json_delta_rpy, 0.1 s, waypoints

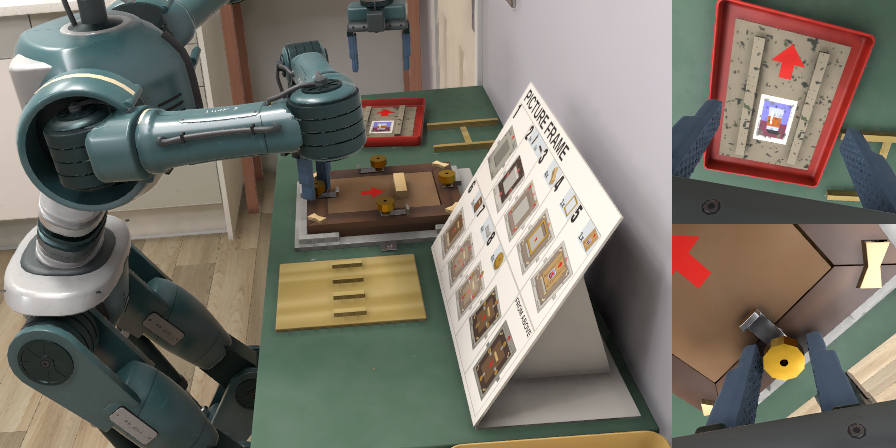R 324 22 51, 0 -1 -100, -55 -84 1, 35. L 460 416 121, 1 0 -100, 99 -16 1, 91. Base. Camera 371 -1265 662, -1 88 -47, 100 -2 -8

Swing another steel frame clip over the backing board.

{"right": {"position": {"x": 2.0, "y": 1.0, "z": 17.0}, "rotation": {"roll": -0.1, "pitch": 0.3, "yaw": 0.4}, "grip": 0.50}, "left": {"position": {"x": 0.0, "y": 0.1, "z": -0.6}, "rotation": {"roll": -0.2, "pitch": -0.2, "yaw": 0.0}}, "base": {"forward": 0.8, "left": 0.3, "turn_left": 0.0}}
